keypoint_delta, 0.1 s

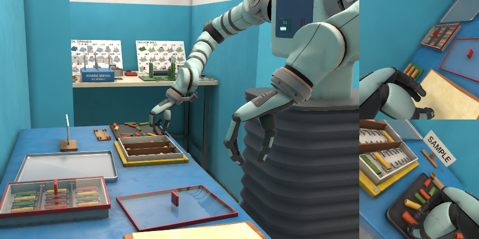R -60 350 1375, 0 100 0, -96 0 -28, 3, tips 12 29 104, 13 51 105, 5 37 62. L 119 203 646, 0 100 0, 100 0 9, 22, tips 13 -22 105, 17 -56 105, 3 -57 105. Base. Camera 1166, 0 22 98, 100 -2 0

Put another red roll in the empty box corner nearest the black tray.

R500501500496501498505501501t500501500i500499500m500500500 L500500500504500501495500500t500500500i500500500m500500500 B500500500
